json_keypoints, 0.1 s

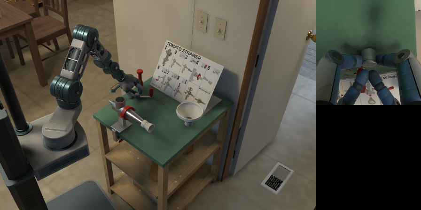R 621 190 819, 56 -18 -81, 76 50 41, 16, tips 0 -25 156, 29 0 157, 0 10 149, -9 0 149. Base. Camera -181 -1088 2031, 45 61 -66, 81 -59 0
{"arm": {"points": [554.1, 211.3, 915.6, 607.5, 180.6, 811.0, 635.2, 199.0, 826.1], "thumb": [0.0, -25.2, 156.0], "index": [28.9, 0.0, 157.0], "middle": [0.0, 10.3, 149.3], "ring": [-9.3, 0.0, 149.4]}, "base": [0.0, 0.0, 0.000]}

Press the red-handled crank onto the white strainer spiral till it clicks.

{"arm": {"points": [554.1, 211.3, 915.7, 613.0, 184.2, 814.1, 629.7, 195.3, 823.2], "thumb": [0.0, -10.1, 149.0], "index": [2.2, 0.0, 144.2], "middle": [0.0, 3.8, 145.5], "ring": [-2.4, 0.0, 145.0]}}
